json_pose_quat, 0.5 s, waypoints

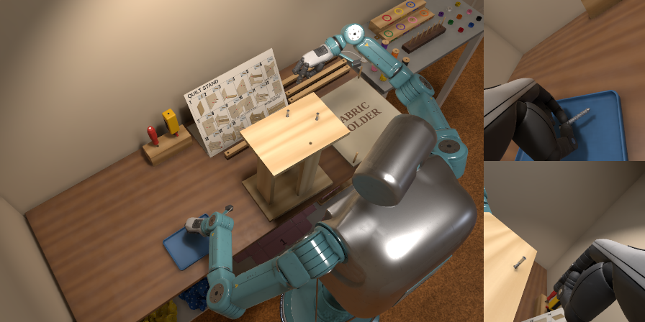R 545 -125 1263, 9 49 -87, 16 85 50, 0, tips 21 44 80, 17 48 125, 6 44 75. L 443 389 849, 0 0 -100, -79 -61 0, 0, tips 18 -37 106, 19 -54 107, 7 -44 69. Base. Camera -163 575 2397, 43 -28 -86, -57 -82 -2
{"right": {"position": [0.545, -0.125, 1.263], "rotation": [0.024, 0.087, 0.962, 0.258], "gripper": 0.000, "thumb": [0.021, 0.044, 0.080], "index": [0.017, 0.048, 0.125], "middle": [0.006, 0.044, 0.075]}, "left": {"position": [0.443, 0.389, 0.849], "rotation": [0.001, -0.898, 0.440, -0.001], "gripper": 0.000, "thumb": [0.018, -0.037, 0.106], "index": [0.019, -0.054, 0.107], "middle": [0.007, -0.044, 0.069]}, "base": [0.000, 0.000, 0.000]}

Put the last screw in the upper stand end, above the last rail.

{"right": {"position": [0.416, -0.109, 1.285], "rotation": [0.000, 0.002, 0.966, 0.260], "thumb": [0.021, 0.044, 0.081]}, "left": {"position": [0.518, 0.312, 0.946], "rotation": [0.056, -0.741, 0.669, -0.016], "thumb": [0.019, -0.040, 0.105], "index": [0.019, -0.051, 0.106], "middle": [0.006, -0.044, 0.068]}}
